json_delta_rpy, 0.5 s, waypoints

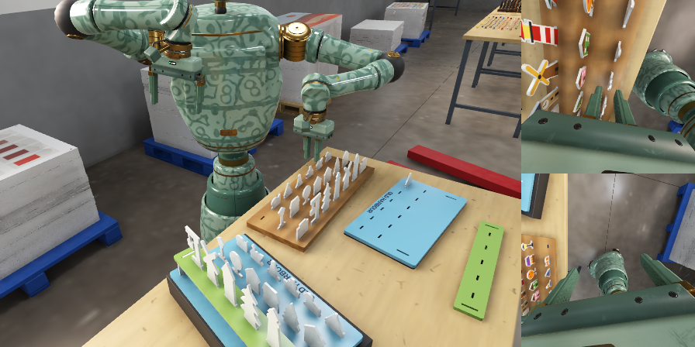R 438 -106 312, 2 -16 -99, -28 -95 15, 110. L 347 265 95, 0 0 -100, -62 -78 0, 22. Base. Camera 1323 88 627, -86 1 -52, 3 100 -3

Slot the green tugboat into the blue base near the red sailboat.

{"right": {"position": {"x": -0.1, "y": 0.3, "z": 0.0}}, "left": {"position": {"x": -1.7, "y": -4.4, "z": -48.2}}, "base": {"forward": -0.2, "left": 0.1, "turn_left": 0.0}}
